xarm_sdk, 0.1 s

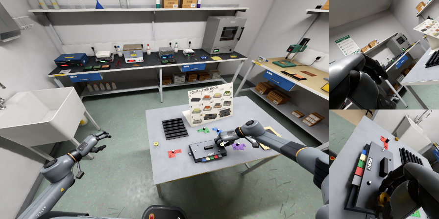R 512 -368 56, 1 0 -100, 8 100 1, 30, tips 16 24 123, 26 70 125, 6 70 125, -13 40 66. L 438 361 171, 58 -27 -77, -70 32 -64, 46, tips 17 -15 123, 26 -78 125, 6 -78 125, -13 -40 67. Base. Head 3 45. Camera 132 3 751, 71 3 -70, 5 -100 0
right.set_servo_cartesian([512.3, -368.4, 56.3, 179.7, 0.6, 175.4])
right.set_gripper_position(263)
right.move_thumb(16.4, 23.9, 123.4)
right.move_index(25.6, 70.1, 124.7)
right.move_middle(5.6, 70.0, 124.7)
right.move_ring(-13.1, 40.3, 66.4)
left.set_servo_cartesian([438.2, 360.8, 171.4, -140.0, 0.2, -114.8])
left.set_gripper_position(409)
left.move_thumb(16.9, -15.2, 123.4)
left.move_index(26.4, -78.1, 125.1)
left.move_middle(5.6, -77.7, 124.7)
left.move_ring(-13.1, -40.3, 66.7)
base.move(0.0, 0.0, 0.0)
head.move(2.7, 44.6)

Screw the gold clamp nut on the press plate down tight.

right.set_servo_cartesian([514.2, -368.3, 58.2, 179.6, 0.1, 194.9])
right.set_gripper_position(266)
right.move_thumb(16.4, 24.1, 123.3)
right.move_index(26.0, 70.1, 124.7)
right.move_middle(5.6, 70.8, 124.7)
right.move_ring(-13.2, 40.3, 66.5)
left.set_servo_cartesian([437.9, 361.3, 171.2, -140.0, 0.1, -114.8])
left.set_gripper_position(411)
left.move_thumb(17.0, -15.3, 123.5)
left.move_index(26.1, -78.3, 125.1)
left.move_middle(5.6, -77.8, 124.7)
left.move_ring(-13.4, -40.8, 66.3)
base.move(0.1, 0.0, 0.0)
head.move(2.6, 44.7)
